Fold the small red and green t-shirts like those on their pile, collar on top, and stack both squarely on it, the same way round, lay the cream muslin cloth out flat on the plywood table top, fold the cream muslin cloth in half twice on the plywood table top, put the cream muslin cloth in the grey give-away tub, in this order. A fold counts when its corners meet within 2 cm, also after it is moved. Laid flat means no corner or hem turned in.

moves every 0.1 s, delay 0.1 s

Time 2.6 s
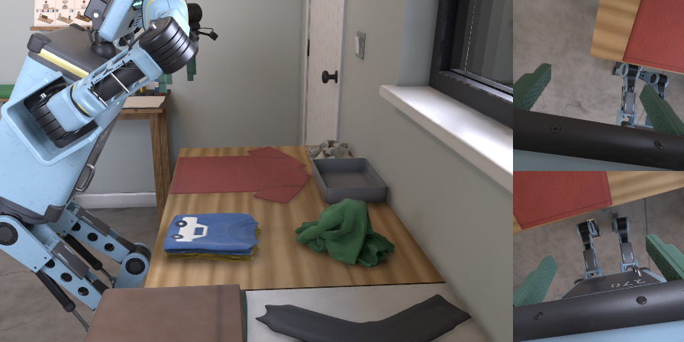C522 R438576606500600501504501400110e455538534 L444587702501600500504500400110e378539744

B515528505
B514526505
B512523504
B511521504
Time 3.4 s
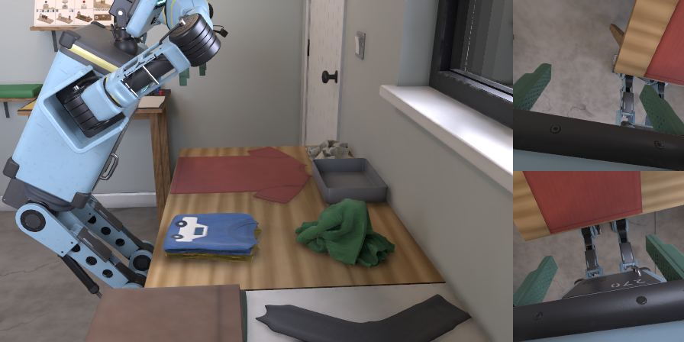C522 R447576628500600501507501400110e465538555 L451587723501600500507500400110e384539762

hold
hold
hold
hold
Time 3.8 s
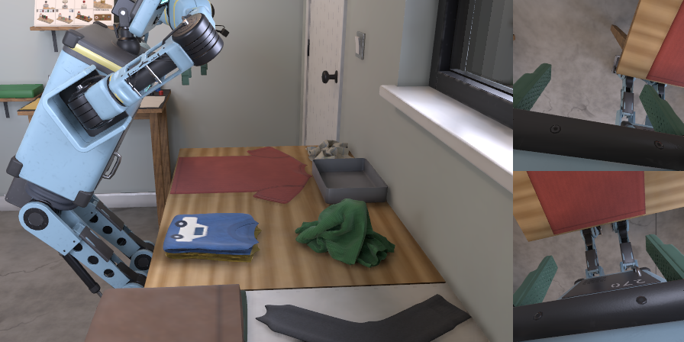C522 R448576629500600501507501400110e465538555 L451587724501600500507500400110e384539763

hold
hold
hold
hold
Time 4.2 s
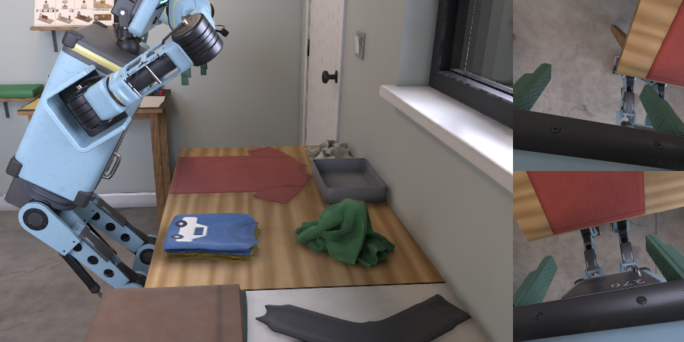C522 R447576629500600501507501400110e465538555 L451587724501600500507500400110e384539763

hold
L500500501
L501501503499499500500
L501502505498497499500
L502502507497496498500e495509505
L503503509496496498500e494510505
